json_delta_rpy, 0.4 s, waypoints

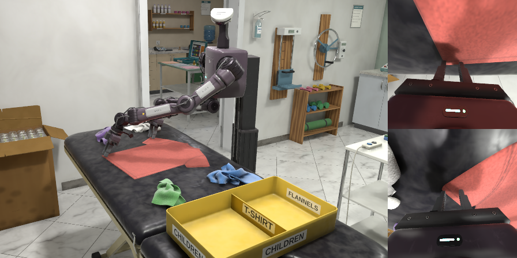R 461 -116 857, 27 12 -95, -41 91 0, 32. L 743 121 857, 48 9 -88, -18 98 0, 31. Base. Camera 716 1945 1576, -24 -92 -31, -97 24 2

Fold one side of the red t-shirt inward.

{"right": {"position": {"x": 0.6, "y": 1.9, "z": -0.4}, "grip": 0.26}, "left": {"position": {"x": -0.2, "y": 0.0, "z": 0.1}}, "base": {"forward": 0.1, "left": -0.1, "turn_left": 0.0}}
